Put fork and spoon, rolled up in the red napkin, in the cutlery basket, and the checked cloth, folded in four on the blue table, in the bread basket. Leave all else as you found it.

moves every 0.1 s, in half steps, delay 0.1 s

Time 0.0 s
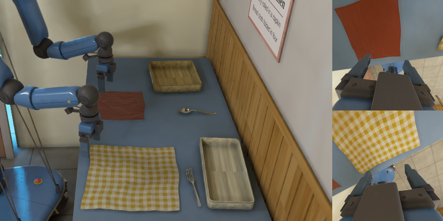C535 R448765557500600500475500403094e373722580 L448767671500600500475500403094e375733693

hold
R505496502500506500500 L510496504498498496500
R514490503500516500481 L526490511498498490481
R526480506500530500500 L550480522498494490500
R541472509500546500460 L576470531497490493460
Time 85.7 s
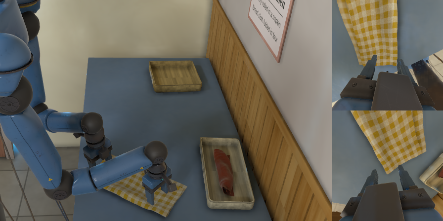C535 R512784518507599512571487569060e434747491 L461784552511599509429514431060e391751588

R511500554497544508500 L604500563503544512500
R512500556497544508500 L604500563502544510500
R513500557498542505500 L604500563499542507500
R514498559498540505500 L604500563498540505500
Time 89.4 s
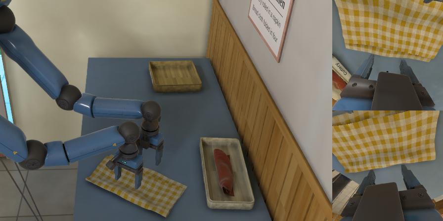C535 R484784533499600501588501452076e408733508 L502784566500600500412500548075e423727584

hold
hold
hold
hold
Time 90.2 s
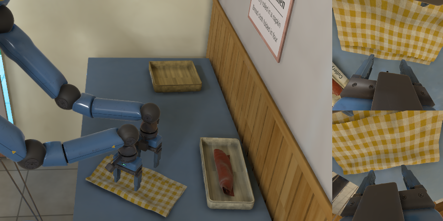C535 R483789534500600500589500453076e408733508 L500789566498600497411500547075e423727585

R501564508 L490564498492496506500
R502548506 L497548499494498502500
R501530502 L500530500
R498518501499500498500 L497516499
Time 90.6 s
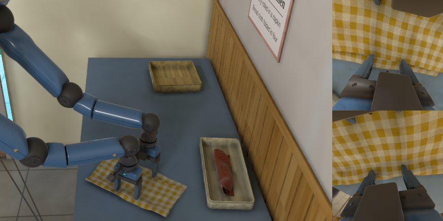C535 R484802536499600500590501456076e409732509 L499802566495599491410499544075e425726586

R498508501 L497506499
hold
hold
hold
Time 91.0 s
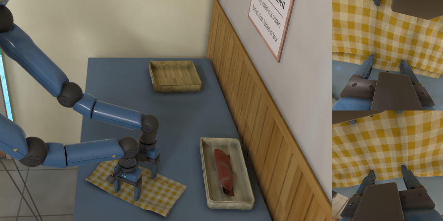C535 R484803536500600500590500456076e409732509 L498803566495600491410500544075e425726586

L500502500
R500504500 L500504500
R500506500 L500506500
R500508500 L500508500
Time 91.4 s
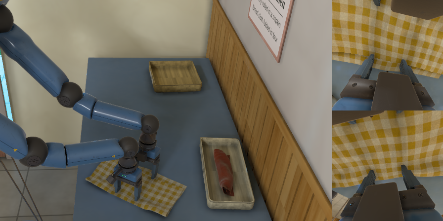C535 R484803536500600500590500456076e409732509 L498803566496600491410500544075e425726586

R500508500501500502490 L500508500499500503490
R500508500501500502490 L499508498499500503490
R501510502500500500490 L499508498498500501490
R499510503500500500490 L497510497
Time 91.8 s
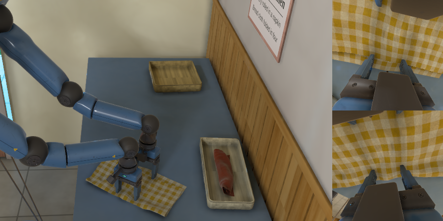C535 R484803536500600500590500456066e410731510 L498803565496599491410500544068e425725586

R499510503501500502490 L497510497501500502490
R500510504501500502490 L497510497501500502490
R502510504500500500490 L497510497498500501490
R500510504500500500490 L497510497498500501490
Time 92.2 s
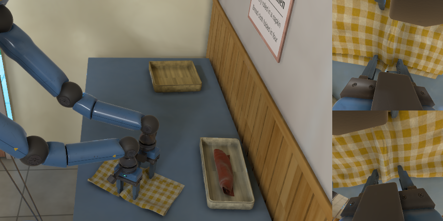C535 R484803536500600500590500456055e410731510 L498803565496600491410500544048e425725586

R500510504501500502490 L497510497499500503490
R501510502501500502490 L498510494499500503490
R502510504500500500490 L498510496500500500490
R502510504500500500490 L496510495500500500490
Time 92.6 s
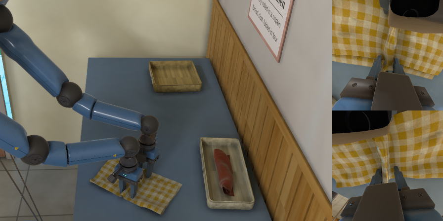C535 R484803537500600500590500456036e411731510 L498803564496599491410500544029e425726586

R501510502501500502490 L496510495499500503490
R500510500501500502490 L498510496499500503490
R500510500500500500490 L499510498498500501492
R498510501500500500491 L499510498498500501492
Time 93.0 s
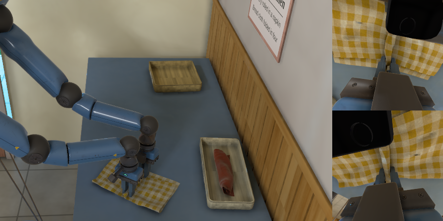C535 R485803538500600500590500456017e411730511 L498803564495600491410500544010e425726585

R498510501501500502491 L500510500501500502495
R502510499501500502495
L500512500
R501510497
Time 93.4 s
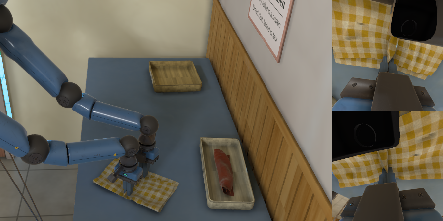C535 R484803538500600500590500456004e411730511 L497803564495599491410500544006e425726585

hold
hold
R500502496498500501490 L501504502502500499500
R500492496 L501494502506502498500
R502474495500502500500 L503476503509502496500
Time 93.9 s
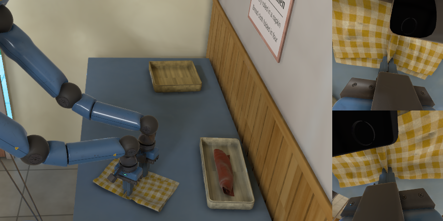C535 R484802537500600500590500456004e411731510 L497802564496600492410500544006e424726585

R501454493 L507456506510502494500
R508438492 L513438505508500494500
R514426492 L520426502507500497500
R525420492 L530418500506500498500
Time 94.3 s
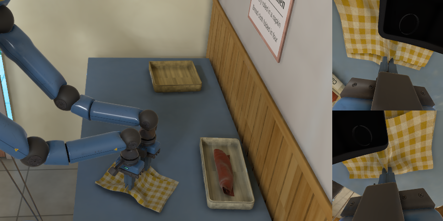C535 R486791536501600500589499455003e410732510 L500792565499600498411500545006e422728584

R533420491 L536418498
R542422491 L544418497
R546424490 L550422496
R552428489 L556426494
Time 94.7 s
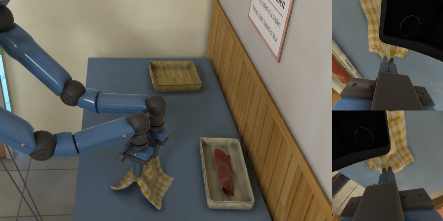C535 R494774535501600500589500455003e417726510 L508774563500600500411500545006e429721583

R558432489 L560430494
R560440488 L563438496
R556452490 L560450494
R543474493 L545472499500500496500
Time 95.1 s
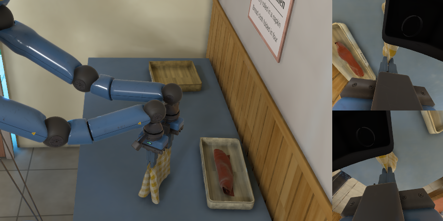C535 R506760533500600500589500455003e429712512 L520761562500600500411500545006e441704580

R527498497 L528494504500500494500
R500524504 L501522513499500498500
R476540514 L478540520501500502500
R456546520 L461546527502500504500
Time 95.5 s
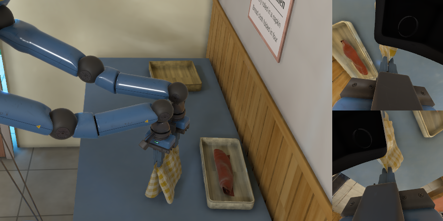C535 R510762534500600500589500455003e434704512 L524762562501600500411501545006e446693580

R449540523 L452538531
R440536527 L442534533500500500500
R431532531 L433530536499500498500
R425532533497500499500 L427530539499500498500
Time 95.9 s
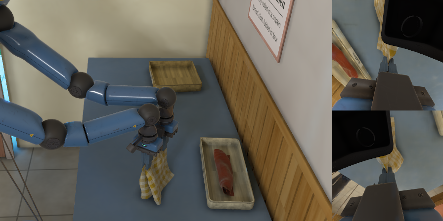C535 R499770540501600500589500455003e425716514 L513771568500600500411500545006e436713584

R423532534497502497500 L426530541498500496500
R425536533496502495500 L428534541498500494500
R429540532495500493500 L431538537497500493500
R432546530495500493500 L435544536497500493500
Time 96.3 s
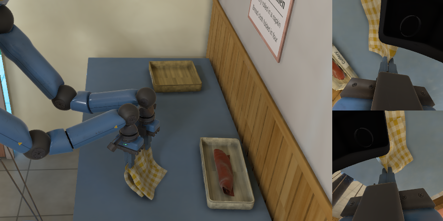C535 R483777548504600498589495455003e411729515 L497778576504600498411505545006e419731589

R436550529494500492500 L439548536496500491500
R440552527494500492500 L442550533494500492500
R443552526494500492500 L446548531494500492500
R446546522495500493500 L451544529496500491500
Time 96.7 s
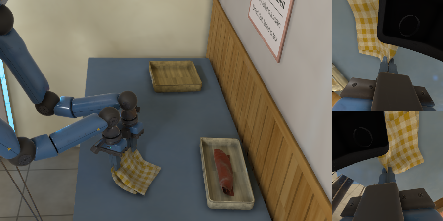C535 R470788555511599495589488455003e398737516 L484788583511599494412512545006e401743594

R452542520495500493500 L455540527497500493500
R457538518497500493500 L460534523497500493500
R462532513498500494500 L467530520498498494500
R470524510496500495500 L474524515498500494500
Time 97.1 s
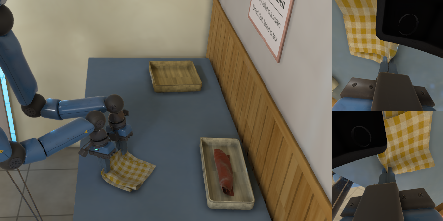C535 R460796560517598492588482456003e389742515 L474797588516598491412518545006e386748597

R479518507 L481516512
R486512504 L490508508
hold
L502500504
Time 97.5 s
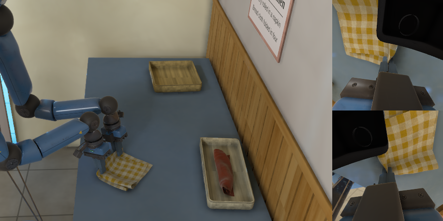C535 R456799562518598491587480456003e385743515 L470800590518598490413520545006e380749598

hold
hold
R500492496501500502500 L504488500503498501500
R502478495502500504500 L506476500503498503500
R508460492503500507500 L512458497505500507500
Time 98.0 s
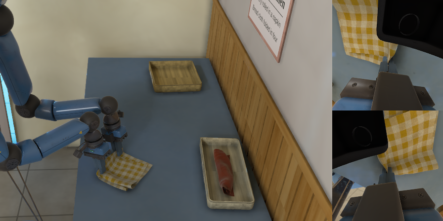C535 R457799562518598492588480456003e385743515 L470799590517598491412520544006e381749598

R515446489505500511500 L517442495504500509500
R522434486502498510500 L527430491503498507500
R530426483 L534424488
R539420479497500499500 L541416485499500498500
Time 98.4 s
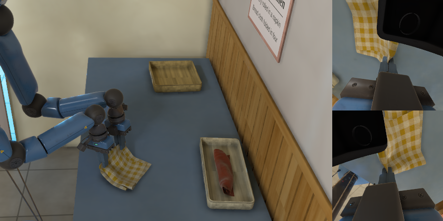C535 R460787560512599495589487456003e390741515 L474787588512599494411514544006e389747597

R544416475495500493500 L546412481498500494500
R546416475494500492500 L548414480497500493500
R548416474494500492500 L548414480496498491500
R548416474496498486500 L548414480494496485500
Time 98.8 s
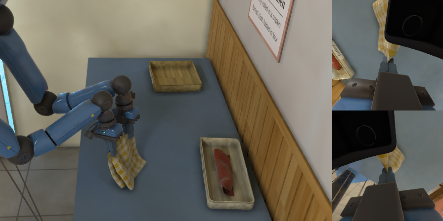C535 R469769556516598493588483457003e397737518 L483769584515599492412517544006e401743595

R549422473496496480500 L548418480493496483500
R555438471493494483500 L549436478494494485500
R562456466489494489500 L557454474494492485500
R575476460488492488500 L568474470493490483500
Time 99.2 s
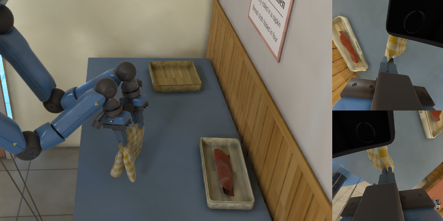C535 R480753550527596491587472460003e403733519 L493753579526596489413528540006e410738593

R584492457491490482500 L576490464493490483500
R587498453492492482500 L579496461492490482500
R587498453492492482500 L579496461493490479500
R587498453492490480500 L577498462494490481500
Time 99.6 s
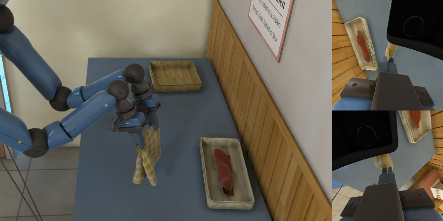C535 R497750542538592487586460468003e410729517 L509750571537592486414540532006e416733590

R587498453493490479500 L575498462494492481500
R585500454495492483500 L577496462494492481500
R587498455495492483500 L580498463495492483500
R587498455494492481500 L580498463495490483500
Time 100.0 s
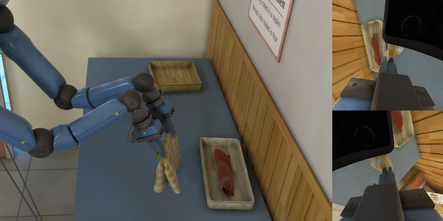C535 R516750532550585486582448476003e416725514 L525750563550585485419553525006e422728586

R587500453494492481500 L577498462494490481500
R581500456494492481500 L573496463496490480500
R575498460495492483500 L566496466497492482500
R556496468496494486500 L548496476496494486500
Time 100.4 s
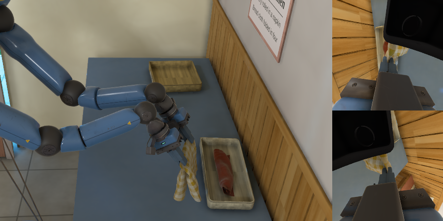C535 R535750523562577486575437483003e423720510 L542750554562577486425563517006e430720582

R537496478498496490500 L531498485498496490500
R517498489 L516498496500498494500
R505498496
R499498498499500498500 L501498502
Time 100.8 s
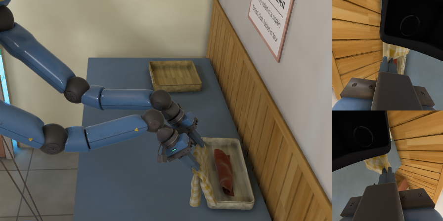C535 R544750519568573487571431486003e427716508 L550750550568572487429569514006e433715579

hold
hold
hold
B500501500
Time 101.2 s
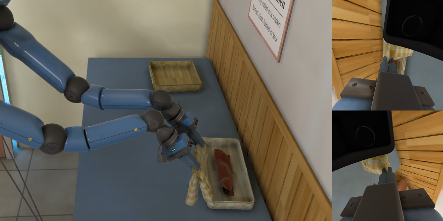C535 R544750519568572487571431486003e426716508 L550750550568572487429569514006e433715579

B501504502
B503511504
B506518506
B508525508
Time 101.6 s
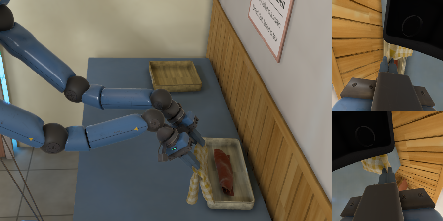C535 R544750521568572488571431486003e427716510 L550750552568572488429569514006e434715582

B510532511
B511538513
B513543514
B514547515
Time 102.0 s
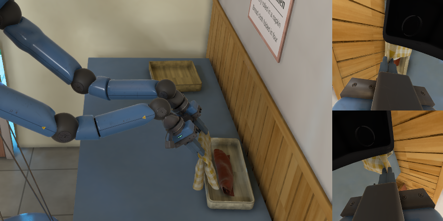C535 R550750541568572490571431489003e433716526 L555750573569572490429569511005e437715598

B515552517
B516556519
B518560521
B519563521
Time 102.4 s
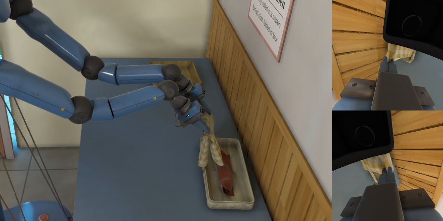C535 R558750575569572494572431493003e442716554 L561750606569572493428569508005e442715625

R501500502 B519566522
B519567522
B520567523
B520567523
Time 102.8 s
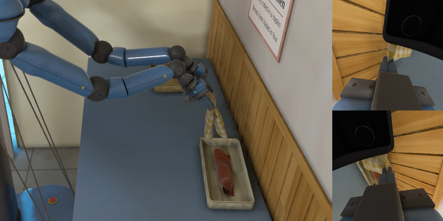C535 R565750618569572498572431498003e451716589 L567750650569572498428569503005e446715660

B519567523
B519566522
B519564521
B518561521
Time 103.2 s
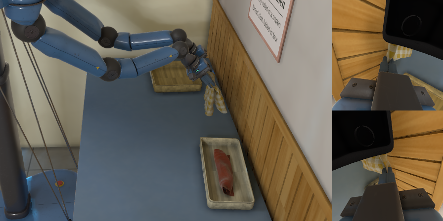C535 R570750663569572503572431503003e458716626 L569750695569572503428569498005e448715697

B517558520
B516555518
B515550516
B514545515
